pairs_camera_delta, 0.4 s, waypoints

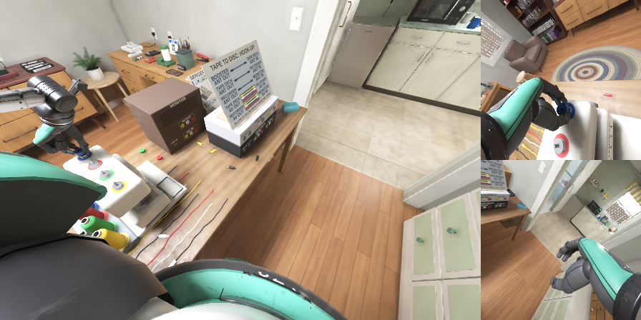R 476 10 110, 7 53 85, 33 -81 48, 44, tips 16 17 125, 24 76 125, 6 76 125, -10 40 66, -21 39 59. L -536 -36 530, 1 64 77, 100 -5 2, 22, tips 15 -26 124, 24 -61 126, 6 -64 126, -10 -40 65, -21 -39 59. Base. Head 20 48. Camera 643, -2 -64 -77

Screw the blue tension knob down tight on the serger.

R: position x=+0 y=+1 z=+0 grip=+1 thumb thumb_x=+0 thumb_y=+0 thumb_z=+0 index index_x=+0 index_y=+0 index_z=+0 middle middle_x=+0 middle_y=+0 middle_z=+0 ring ring_x=+0 ring_y=+0 ring_z=-1 little little_x=+0 little_y=+0 little_z=+0 | L: position x=+2 y=+0 z=+0 rotation rx=+0.0 ry=+12.0 rz=+14.6 grip=-17 thumb thumb_x=+1 thumb_y=-17 thumb_z=-4 index index_x=-1 index_y=+10 index_z=-3 middle middle_x=+0 middle_y=+12 middle_z=-4 ring ring_x=+0 ring_y=+0 ring_z=-4 little little_x=+1 little_y=-1 little_z=-4 | base forward=+0 left=+0 turn_left=+0.0 | head pan=-0.3 tilt=-0.1
